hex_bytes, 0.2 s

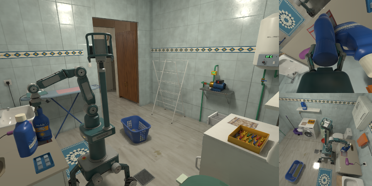R -790 466 1068, 0 100 -1, 10 -1 -99, 48. Base. Camera 1553, -1 29 96, 100 2 0

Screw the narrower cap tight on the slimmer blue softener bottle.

9778FA80F8138223416E3800800800
